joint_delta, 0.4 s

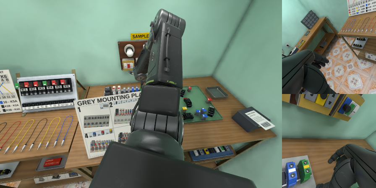R joints -6 119 -60 100 66 -39 146, 209 -700 897, 12 -6 -99, -47 -88 0, 34, tips 13 7 104, 13 71 105, 6 36 62, -8 34 55, -18 33 50. L joints 140 61 -123 114 87 -68 52, 506 257 1161, 0 0 -100, -100 0 0, 81, tips 13 10 103, 18 -89 104, 3 -90 105, -11 -90 102, -24 -88 86. Torso joints 731. Base. Head -75 43. Camera 74 -81 1407, 19 -71 -68, -97 -26 0

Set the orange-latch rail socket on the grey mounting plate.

R512494405432706485436501t500500500i500500500m500500500r500501499l500500500 B500500500
